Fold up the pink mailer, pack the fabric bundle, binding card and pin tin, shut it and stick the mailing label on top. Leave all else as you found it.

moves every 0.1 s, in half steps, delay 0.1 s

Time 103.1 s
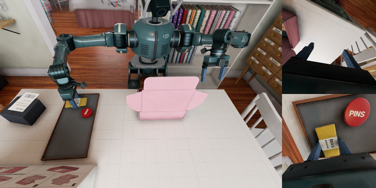C548 R415643363500600500516500401053e394593435 L599615381507594466598500519095e654585441

hold
hold
R500482500
R501458498
R504424498
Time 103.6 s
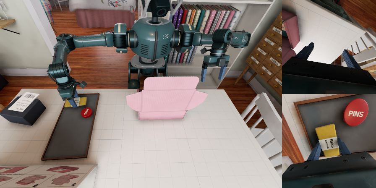C548 R415639363500600500516500401053e394593435 L599615381507594466598500519095e654585441

R514404499502498501500
R544408500502484501500e514470470
R577428498500468500500e517470467
R603460497500458500500e523474457
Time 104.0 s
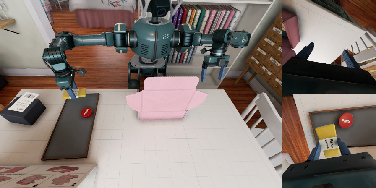C548 R424621363500600500528500404053e396587429 L599615381507594466598500519095e654585441

R619486497500452500500e527478452
R626500498501450498500
R626502498501448498500
R626504498501450498500
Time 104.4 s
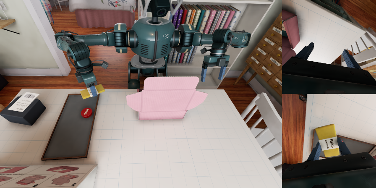C548 R451619362499600500561501421053e403583417 L599615381507594466598500519095e654585441

R628504499500450497500
R625502499500450497500e562478437
R625502499498450499500
R626502498500452500500
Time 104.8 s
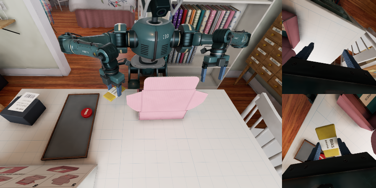C548 R478620362499600500586500449053e417579403 L599615381507594466598500519095e654585441

R626504498501450498500
R625504497500450497500
R623502498498452499500e596490452
R612502499500456500500e593490463
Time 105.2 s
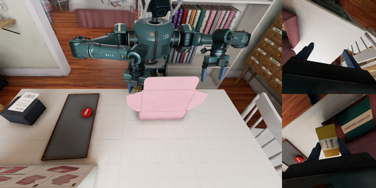C548 R505620362500600500599501483053e437578391 L599614381507594466598500519095e654585441

R597500499500462500500e581494474
R568502499500472497500
R541500497498484499500
R517500498498492499500
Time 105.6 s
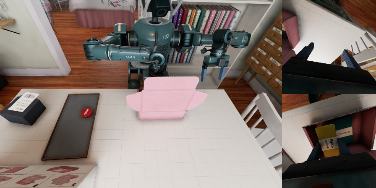C548 R521621361500600500600500505053e451577386 L599615381507594466598500519095e654585441

R506500499
hold
hold
R499510494
R500524490
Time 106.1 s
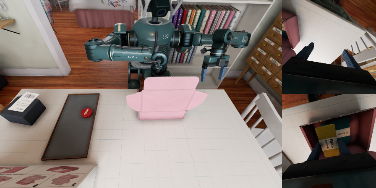C548 R522621361500600500600500507053e451577386 L599615381507594466598500519095e654585441

R500548487
R499566489
R499570494
R500560497
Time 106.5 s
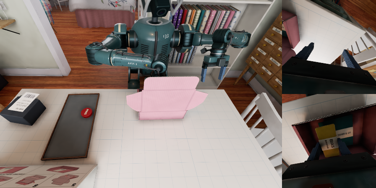C548 R522632359500600500600500506053e451584385 L599615381507594466598500519095e654585441

R500544500e500516497
R500528500500500500513e497504500
R500512500e500502500
hold
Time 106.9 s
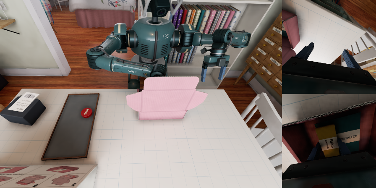C548 R522641359500600500600500506057e451586385 L599615381507594466598500519095e654585441

R500500500
hold
hold
R500480500
R500460500
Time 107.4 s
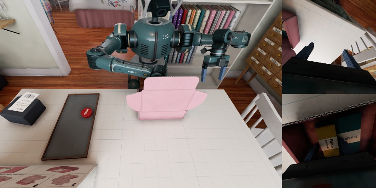C548 R522640359500600500600500506066e451586385 L599615381507594466598500519095e654585441

R500446500
R497440500
R481424498500506500500
R460416498500516500510
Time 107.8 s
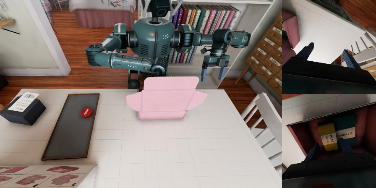C548 R521628359500600500600500506066e450580386 L599615381507594466598500519095e654585441

R432436498500534500500e448466522
R410466499500550500500e427480528
R396488497502556501500e418494533
R389496496502556501500
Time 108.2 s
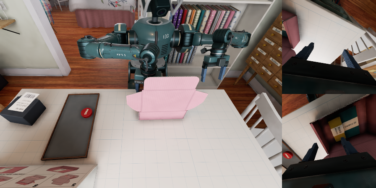C548 R505616358500600500597500478076e436576392 L599615381507594466598500519095e654585441

R386498497500558500500
R384500495500558500500
R388504491502556501500
R392510483500556503500e443510544
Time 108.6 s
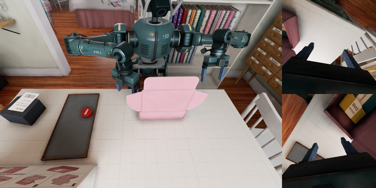C548 R481616357501600500579499439076e419578402 L599615381507594466598500519095e654585441

R393520476500558503500e449512543
R394526472500558500500e459514537
R395530467500558500500
R399530466499554502500
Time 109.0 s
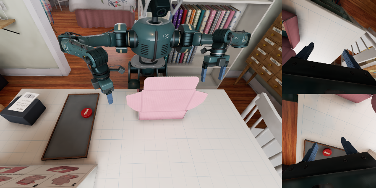C548 R457621352501600500546500411076e410581410 L599615381507594466598500519095e654585441

R408528471500550503500
R421524476500544503500
R443518481499532502500
R466512488499518502500
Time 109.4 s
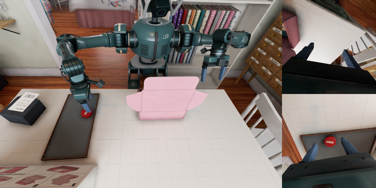C548 R439626346500600500512500401076e407585413 L599615381507594466598500519095e654585441

R484504494500508500500
hold
R500500500
hold
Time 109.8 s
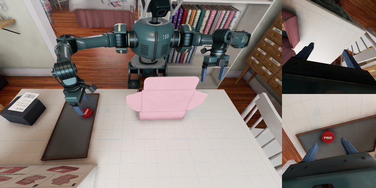C548 R436627345500600500506500400076e406585413 L599615381507594466598500519095e654585441

hold
hold
R500508500
R499518502
R496534505
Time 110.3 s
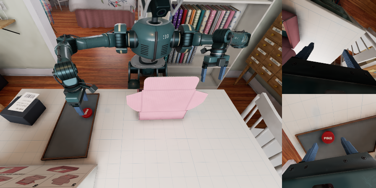C548 R436629345500600500506500400076e406586413 L599615381507594466598500519095e654585441

R495546506
R498554506e492514506
R499552504e492510509
R497540503
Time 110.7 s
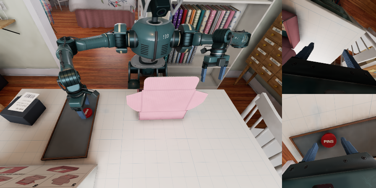C548 R435641346500600500506500400076e404589415 L599615381507594466598500519095e654585441

R499524502
R500510500
R500504500500500500470
hold
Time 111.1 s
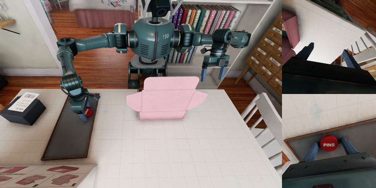C548 R435643346500600500506500400074e404590415 L599615381507594466598500519095e654585441

hold
hold
hold
hold
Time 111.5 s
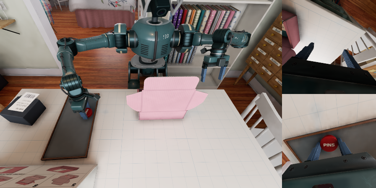C548 R435643346500600500506500400054e404590415 L599615381507594466598500519095e654585441

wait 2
R500482500
R501458498
R507424501
R515400504500498500500
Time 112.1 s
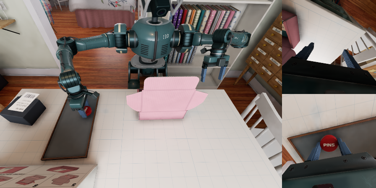C548 R435634346500600500506500400054e405587415 L599615381507594466598500519095e654585441

R541402516500484500500
R571422527500468500500e515464491
R599452537500454500500
R614476544500448500500
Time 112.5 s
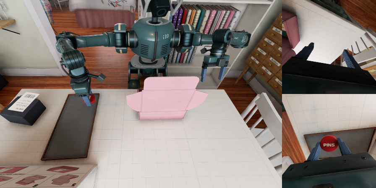C548 R449617352500600499527499404054e408581412 L599615381507594466598500519095e654585441

R622490541501446498500
R624496532501446498500
R629502523501446498500e560480449
R631506514501446498500
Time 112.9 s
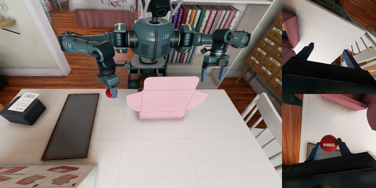C548 R476616359500600500563500423054e417577403 L599615381507594466598500519095e654585441

R630506506500446500500
R630508503500446500500
R629508500501448498500
R629510500500448497500e602496457
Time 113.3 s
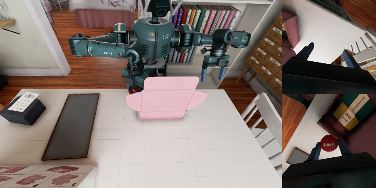C548 R508618360499600501591501458054e437576391 L599615381507594466598500519095e654585441

R629510500498446499500e608494467
R627508501498448499500
R617508500498452499500
R598506501498460499500
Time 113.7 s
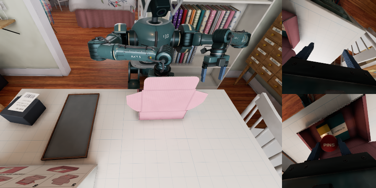C548 R531620360499600500600501491054e461576385 L599615381507594466598500519095e654585441

R570504500500472500500
R543502499500482500500
R518502500
R506500499500498497500
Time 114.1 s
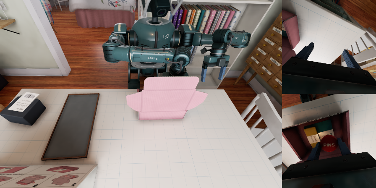C548 R542621361499600500600501506054e472577385 L599615381507594466598500519095e654585441

hold
hold
R498512499
R497526497
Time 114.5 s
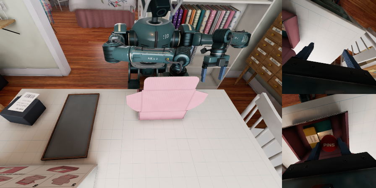C548 R542621360500600500600500506054e471578385 L599615381507594466598500519095e654585441

R497548497e494518495
R497564497e495524493
R498568499
R499562502
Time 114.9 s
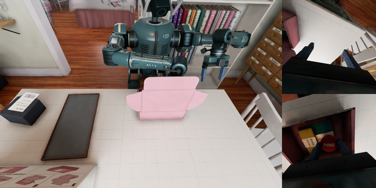C548 R541635360500600500600500506054e470583383 L599615381507594466598500519095e654585441

R499544502
R500526500500500500512
R500512500
hold
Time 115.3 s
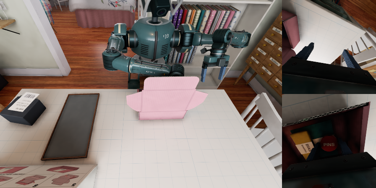C548 R541641360500600500600500506066e469587383 L599615381507594466598500519095e654585441

R500500500
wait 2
R500480500 L497498495497506503500
R500462500 L493494486493514505500
R500456500 L489490475489524507500
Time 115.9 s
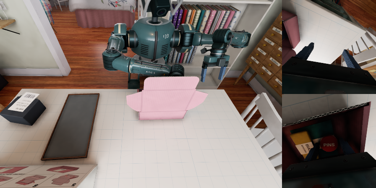C548 R541638360500600500600500506066e469585383 L598614380504594465599501516095e654585442

R498454499 L485488467485532511460
R488434498500498500500e491462508 L482486462483538514460
R472416500497494497494 L481486461483542514460
R446426497486482489500 L478484461481542513460
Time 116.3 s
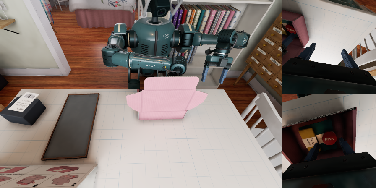C548 R540625360501600500600500507066e467578384 L595612373487589456599510491077e655588445

R425450493477468478500 L478484461481542513463
R408470492473462473500 L478482464480542515500
R399478494472460471500 L480482465480542515500
R394482496470460473500e348536559 L480484465483542514500
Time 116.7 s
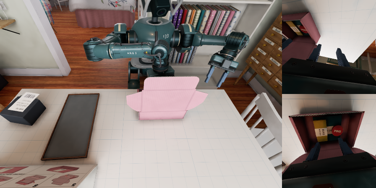C548 R523615359519597485594487531060e438580390 L590608365463580452590517459041e656590446

R393482495470462473500e358540575 L480482465483542514500
R394482496473462473500e371546588 L480482465481540513500
R396480497473460473500e390546596 L481482466481540513500
R401480491472460474500e410540597 L481484466481542513500
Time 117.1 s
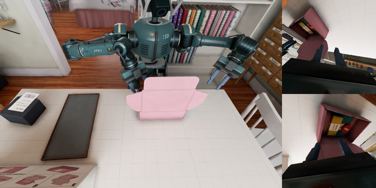C548 R500611358544586473577479561060e409589409 L586604357441569458570518431035e654592441

R413482480472462474500 L483484468480542515500
R435484457470462473500 L481484469480542515500
R458486434470460473500 L481482469481542513500
R483488411470460473500 L483482468481542513500e471506447
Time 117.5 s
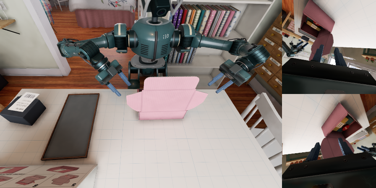C548 R483607351568568473552482584060e400596420 L582601351423556471543514411035e650595431

R500490399472460474500 L484484469483540514500
R506492401472464477500 L486486473484536513500
R508494415475470480500 L487490479485532511500
R506496440483478486500 L491490485488522508500
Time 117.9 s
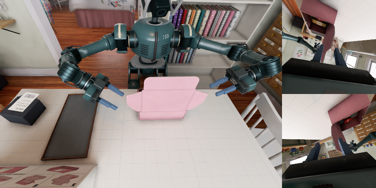C548 R482604331586549483524493597060e412603406 L579597344412545489515505401035e643596419

R504496464489486491500 L496494492493514505500
R503496484 L498496496
hold
hold
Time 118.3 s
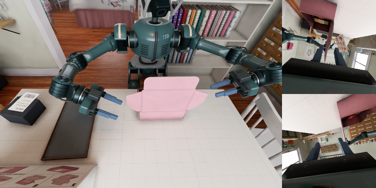C548 R483604324590542487514499599060e417603401 L578596343409542495506501400035e640597416

hold
R508500499 L480500499
R517500501 L458500497
R527500502e503492497 L433500494
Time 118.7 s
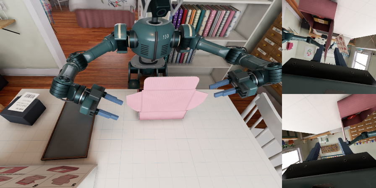C548 R485604324590543487515499599060e417604401 L573596342409542495506501400035e639597415

R533500501e505496497 L415500492501500498484
R534498502e508500494 L410500493
R533502501 L415500492
R526500500 L438500493
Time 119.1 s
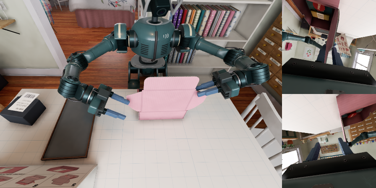C548 R492604324589543487515499599060e419603399 L555596341410543496506502400019e633596409

R517500501 L461500497500500500480
L483500499e495494496
R502500501
hold
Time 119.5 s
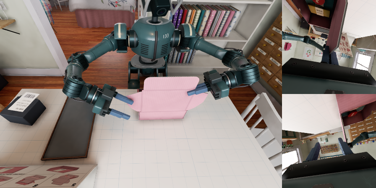C548 R494603324590543487515499599060e419603399 L550596340410543496506502400002e631596407

R499500502
R499500514
R499498530
R502498538
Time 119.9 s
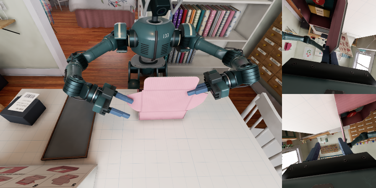C548 R494603329589543487515499599060e417603401 L550596340410543496505502400002e631596407

R508498540
R515500541
R522500539
R534500534
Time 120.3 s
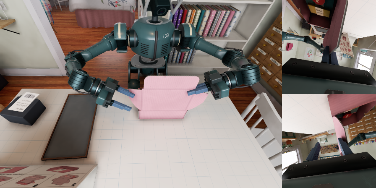C548 R496603336589543487515499599059e412604406 L550596341410543498503502400002e631596407

R542500527500496500500
R546500520501492498500
R547500515501488498495
R546500510500486500500
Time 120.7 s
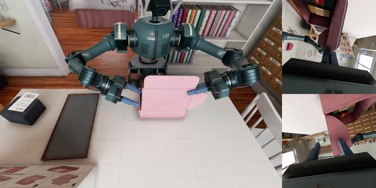C548 R505603340590542491510498599056e414605404 L550596340410543496505502400002e631596407

R543500502500488500484e527492473
R534500497500490500500e529496475
R525498495500490500480e524498481
R518500494500490500500e522498482 Le504496501
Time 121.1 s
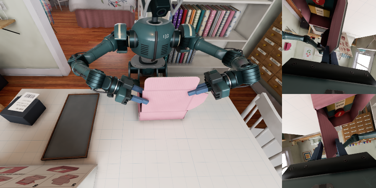C548 R512603340590543499502499600032e420604398 L550596340410543495506502400002e631596407

R514500493500492500480
R511500493500494500500
R508500499500494500491 L497500500
R506500499500496500488
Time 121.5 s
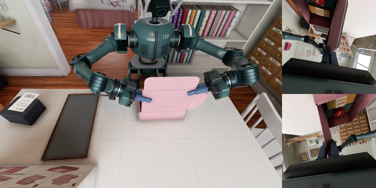C548 R514603339590543505495499600008e424604396 L550596340410543496505502400002e631596407

R504500498501496498500
hold
hold
hold
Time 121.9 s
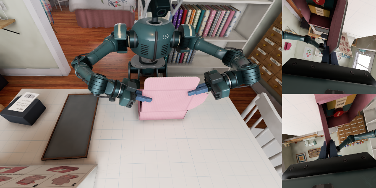C548 R514603339590543507493499600007e425604395 L550596340410543496506502400002e631595407

L497500500499500502518
hold
hold
L500500500
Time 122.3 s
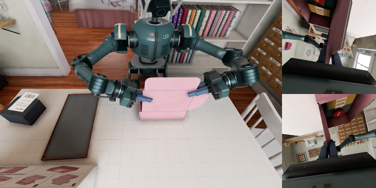C548 R515603339590542506494498600007e425604395 L550596340409542496505502400020e631596407

L512500502500498500540
L530500501
L554500503
L577500504
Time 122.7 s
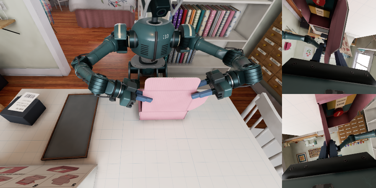C548 R515603339590542506494498600007e425604395 L556596341409542495506502400047e634596409

L589500506
L593500507e527496527
L586502496500496500500e522494521
L573508475498486499500e513498513
